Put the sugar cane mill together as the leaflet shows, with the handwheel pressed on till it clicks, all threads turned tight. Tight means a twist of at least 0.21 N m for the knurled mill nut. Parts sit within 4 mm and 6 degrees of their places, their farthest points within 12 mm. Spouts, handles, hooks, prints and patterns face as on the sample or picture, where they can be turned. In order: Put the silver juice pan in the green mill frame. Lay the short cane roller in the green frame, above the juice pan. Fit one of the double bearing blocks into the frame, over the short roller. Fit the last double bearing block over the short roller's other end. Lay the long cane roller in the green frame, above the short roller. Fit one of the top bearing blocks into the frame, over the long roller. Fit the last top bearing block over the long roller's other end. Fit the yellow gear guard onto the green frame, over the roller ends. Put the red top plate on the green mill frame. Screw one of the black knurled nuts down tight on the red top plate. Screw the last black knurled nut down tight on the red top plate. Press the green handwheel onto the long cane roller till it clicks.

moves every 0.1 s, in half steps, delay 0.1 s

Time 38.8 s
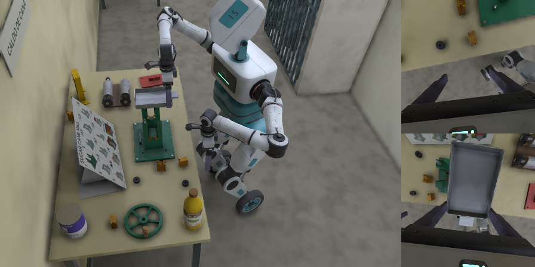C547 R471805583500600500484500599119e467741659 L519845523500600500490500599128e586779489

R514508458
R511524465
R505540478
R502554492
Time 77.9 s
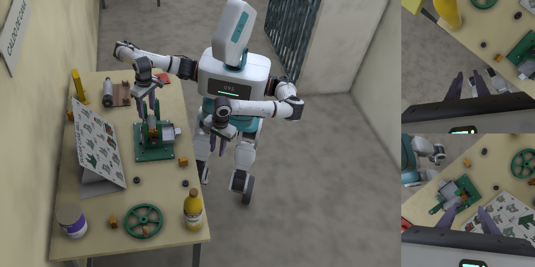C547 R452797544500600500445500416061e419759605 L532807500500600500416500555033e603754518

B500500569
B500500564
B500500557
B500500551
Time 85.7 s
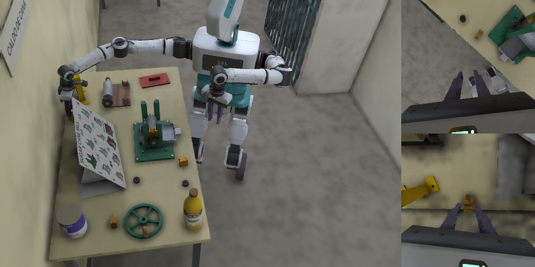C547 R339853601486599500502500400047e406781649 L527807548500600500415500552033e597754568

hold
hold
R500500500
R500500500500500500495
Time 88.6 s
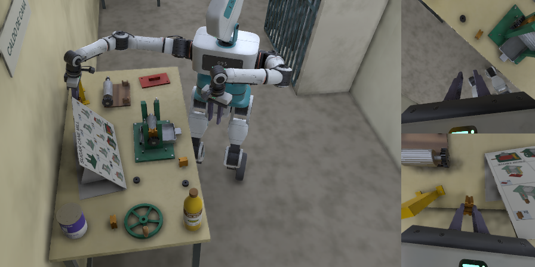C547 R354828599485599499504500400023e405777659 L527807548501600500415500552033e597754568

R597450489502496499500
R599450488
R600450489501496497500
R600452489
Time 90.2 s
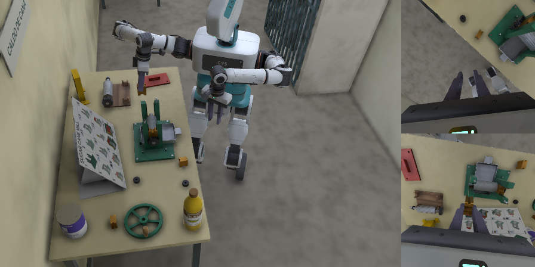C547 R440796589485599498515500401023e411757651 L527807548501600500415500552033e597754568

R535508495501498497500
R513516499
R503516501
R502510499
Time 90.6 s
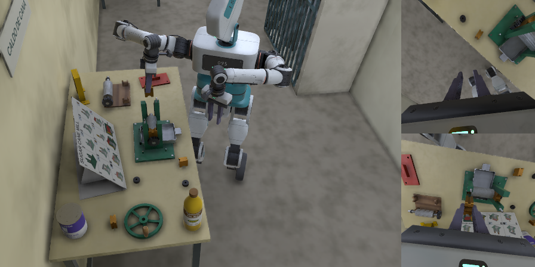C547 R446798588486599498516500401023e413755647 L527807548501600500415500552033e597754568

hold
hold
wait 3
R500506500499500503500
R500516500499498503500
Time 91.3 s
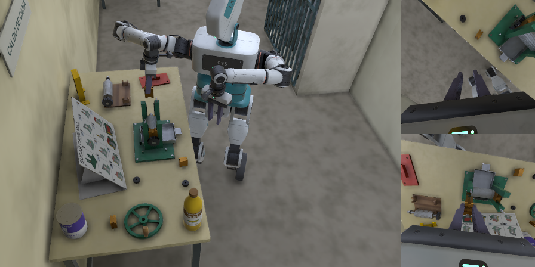C547 R447799588487599498516500401023e413755647 L527807548501600500415500552033e597754568

R500530500e496506505
R500538500
R501532502
R500520500
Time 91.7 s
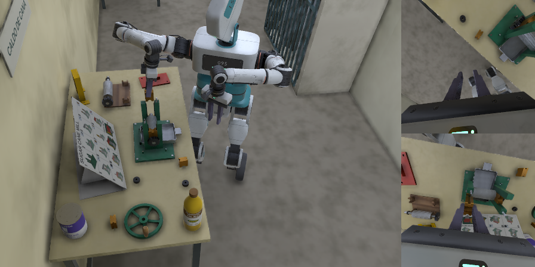C547 R446806588485599497517500401023e412757648 L527807548500600500415500552033e597754568

R500512500
R501510502
R500510500
R500508500
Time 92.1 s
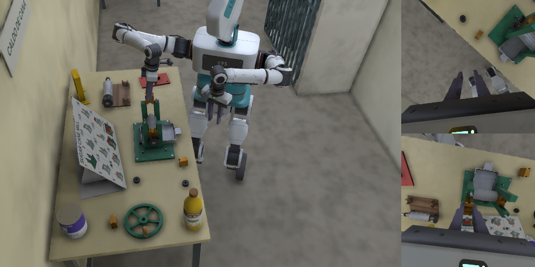C547 R447810588486599497517500401023e411759648 L527807548500600500415500552033e597754568

R500504500
hold
hold
R500508500
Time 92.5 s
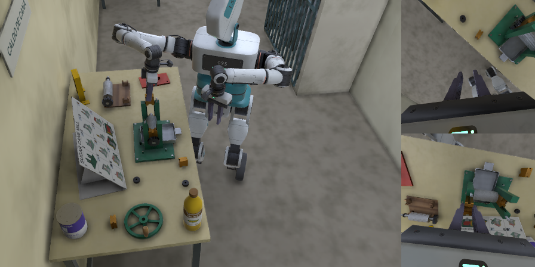C547 R446811588485599497517500401023e411759648 L527807548500600500415500552033e597754568

R500522500
R500542500
R500556500
R500562500e494518501
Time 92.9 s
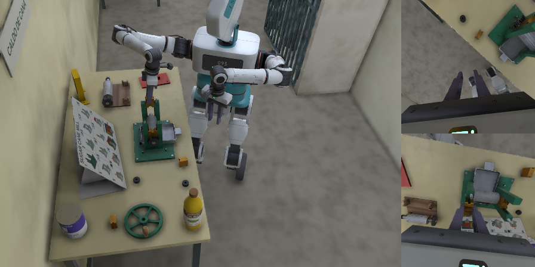C547 R447817588485599497517500401023e410762648 L527807548500600500415500552033e597754568

R500562500e496516500
R500552500e496514500
R500540500
R501524502
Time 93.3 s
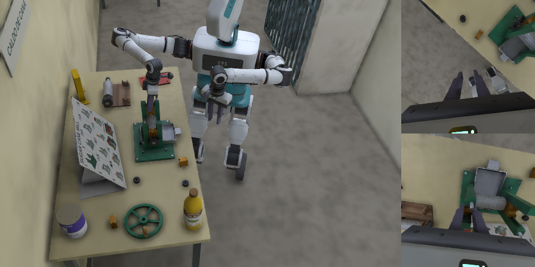C547 R447830588485599497517500401023e409766648 L527807548500600500415500552033e597754568

R500512500
R500504500
hold
hold
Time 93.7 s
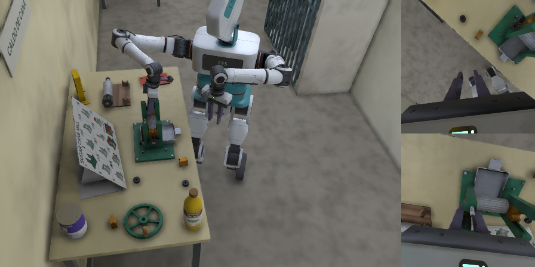C547 R447834588486599497517500401023e408767648 L527807548500600500415500552033e597754568

R498502501500500500510
R498502501500500500509
hold
R500502500
hold
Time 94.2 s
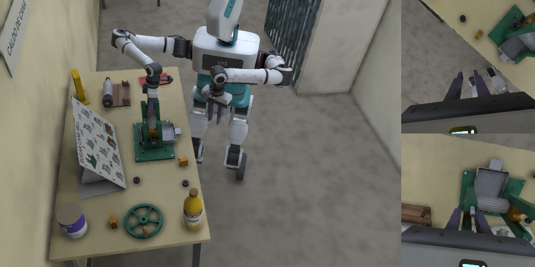C547 R446834588486599498517500401032e408767648 L527807548500600500415500552033e597754568

hold
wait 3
R500488500
R500474500
R500454500
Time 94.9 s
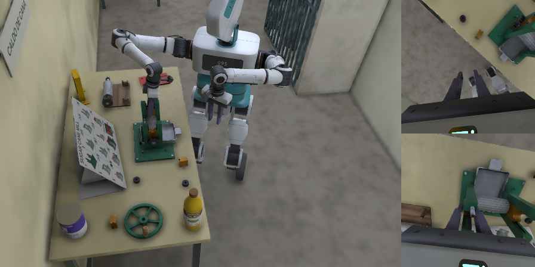C547 R446834588486599498517500401032e408767648 L527807548500600500415500552033e597754568

R500434500
R500414500
R500404500e513460499
R500412500
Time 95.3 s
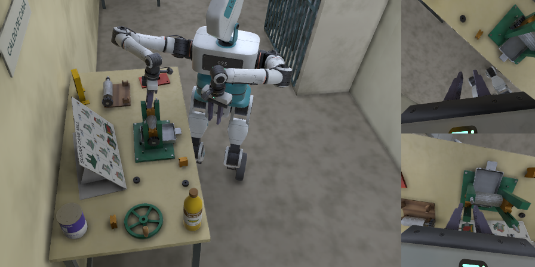C547 R446820588486599497517500401032e410763648 L527807548501600500415500552033e597754568

R500426500
R500448500
R500468500
R500486500
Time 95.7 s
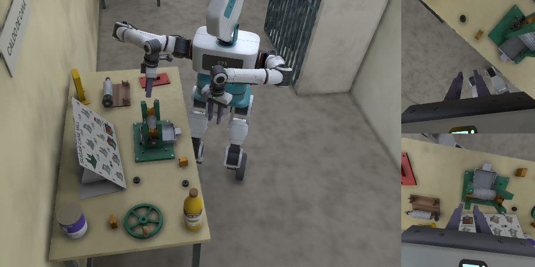C547 R447803588486599497517500401032e412756648 L527807548501600500415500552033e597754568

hold
hold
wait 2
B500500504
B500500517
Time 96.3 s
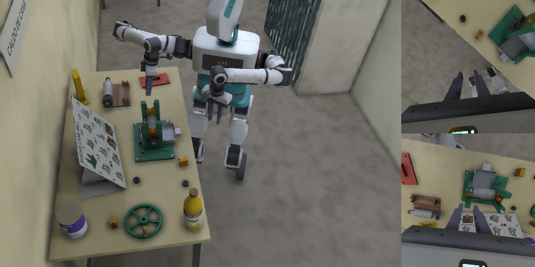C547 R447801588486599497517500401032e412756647 L527807548500600500415500552033e597754568

B500500533
R503500498 L503500498 B500500548
B500500559
L503500501 B500500565
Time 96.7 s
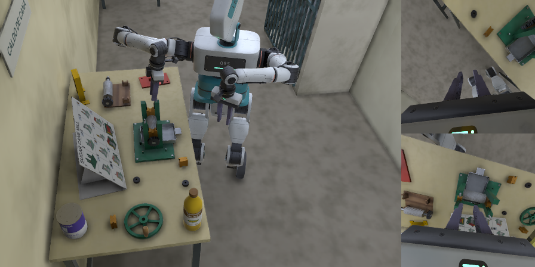C547 R456801578486599496528500404032e414756636 L540807546501600500409500542033e606754573

B500500565
B500500560
R500500500498500501500 B500500550
B500500535
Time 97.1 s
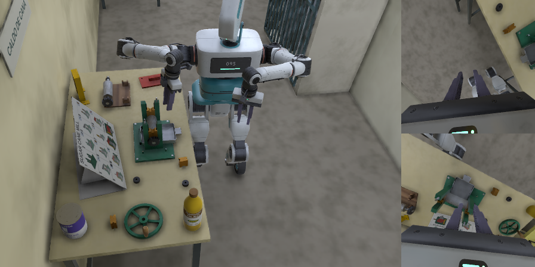C547 R474801562487599493546500411032e422756611 L563807548500600500403500524033e622754587

L497500499 B500500518
B504500505
R496500500 L497500499 B515500499
B529500499
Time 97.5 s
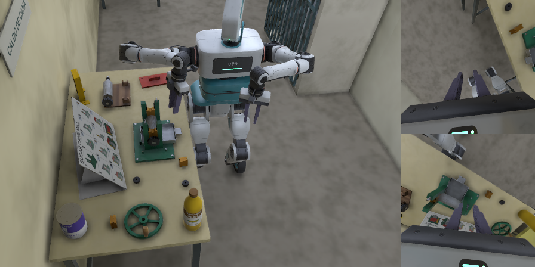C547 R479801558487599492550500414032e426755602 L568806548500600500402500519033e627754592

B542500500
R502502496 B552500500
B558500500
B560500500
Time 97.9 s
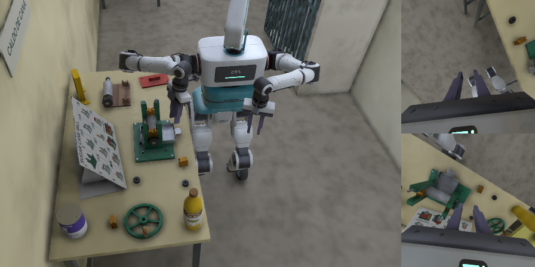C547 R481801539487599492550499413032e429756586 L571806528500600500402500519033e629754575

B557500500
B550500500
B540500501
B527500501
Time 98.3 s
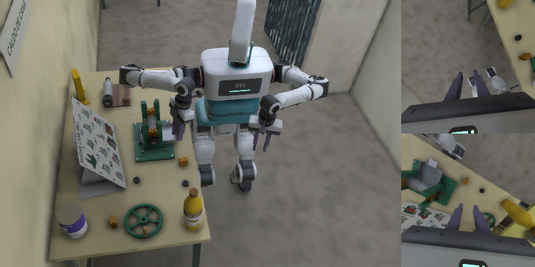C547 R485802515487599492550500413032e433756561 L575807504500600501402500519033e633754551

B513500500
B502500497
B498500491
B499500482
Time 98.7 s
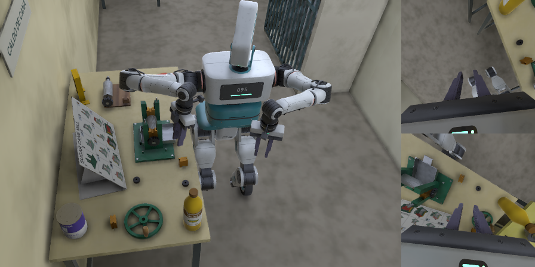C547 R486801510487599492550500413032e434756554 L575807499500600500402500520033e634754543

B500500474
R497500499 L497500499 B501500466
B501500458
R498500501 B500500451
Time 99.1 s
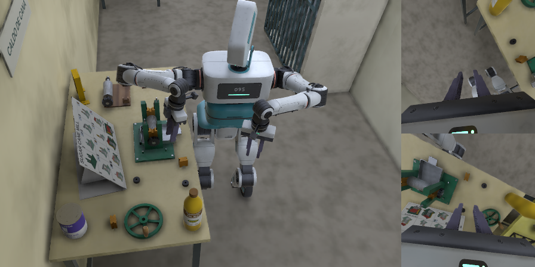C547 R477801517486599493542500409032e429756563 L565806498500600500404500528033e629754537

B500500445
B500500439
B500500433
L497500499 B500500429
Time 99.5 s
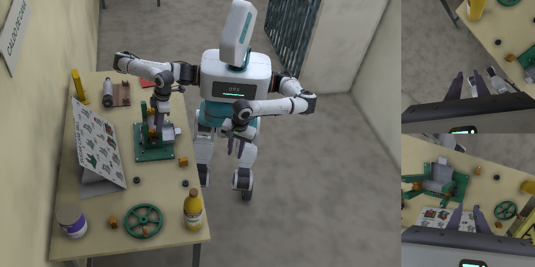C547 R461801532485599496525500403032e423756584 L544806498501600500411500545033e615754526

R499500503 B500500425
B500500422
R500500500500502500500 B500500420
R500500500 B500500419
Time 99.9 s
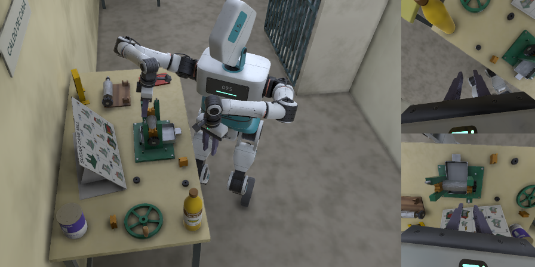C547 R444801555485599499502500400032e419756615 L517806503501600500423500564033e593754514

B500500419
B500500419
B500500420
B500500423
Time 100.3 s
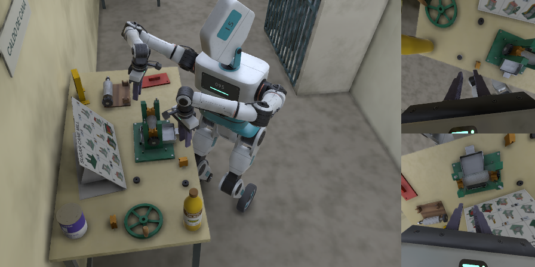C547 R433801584485599503477499403032e424756647 L491806515501600500442500581033e567754507

B500500426
B500500430
B500500435
B500500440
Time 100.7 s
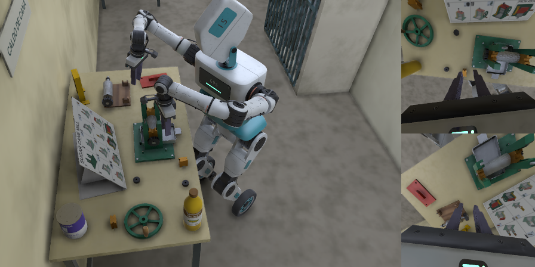C547 R429801611486599506456499410032e435756676 L470806531501600500461501592033e542754506

L502500499 B500500446
B500500453
B500500461
R501500497 B500500468
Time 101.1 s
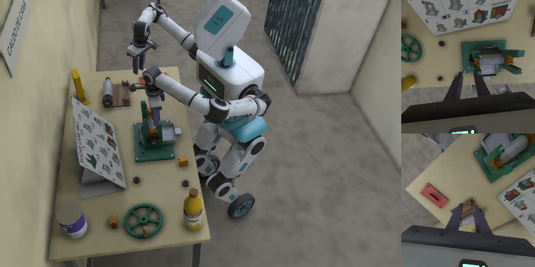C547 R431801630487599508442499419032e447756695 L459806545501600500476501597033e524754509

B500500476
L501500497 B500500484
R499500498502498499500 B500500492
hold
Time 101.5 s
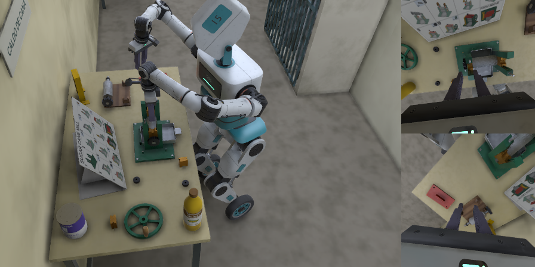C547 R432801638488599509437500422032e453756702 L454806551500600500483501598033e516754511

R499500498500500500500
hold
hold
R498492501 L500490500
R492486503500504500540 L503476498
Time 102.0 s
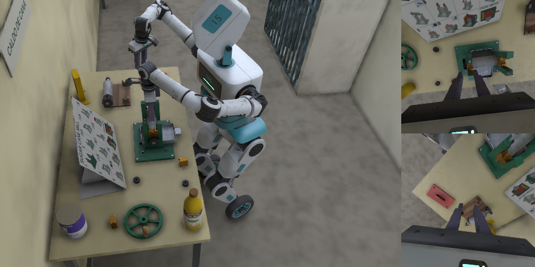C547 R432801638488599509437500422032e454756702 L454806551500600500483500598033e516754511

R474498504497510499540 L514458489
R453520508494518499540 L529448475e530468488
R436540512493526497540 L551458456e557464467
R427550515493530497531 L570476439
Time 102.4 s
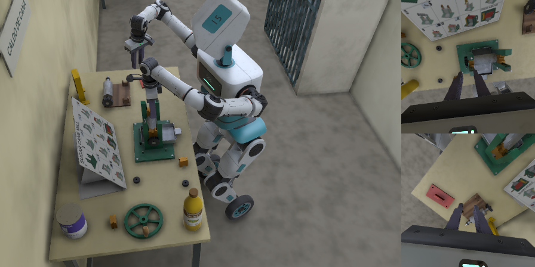C547 R426802639490599508431499427043e453757702 L457798548500600500483500598033e520750510

R421554514494530499500 L580486431
R420556515494532499500 L580490428e584496442
R418556516494532499500 L581490430e592492452
R419554518494532499500 L582490432e590502455
